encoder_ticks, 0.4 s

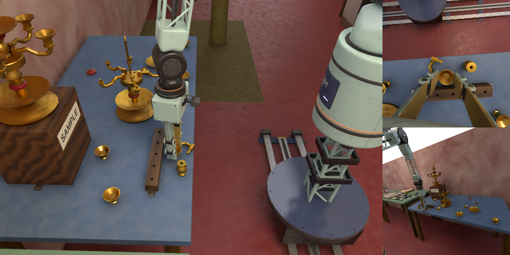R joints -17 57 114 0 9 28, 685 198 47, 0 0 -100, 20 98 0, 50. Torso joints 217. Base. Camera 595 912 784, 3 -74 -67, -100 -4 0
1857,2695,3350,2052,2147,2367,50,217,0,0,2048

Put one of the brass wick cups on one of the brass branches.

1877,2637,3367,2055,2193,2363,40,217,0,0,2048
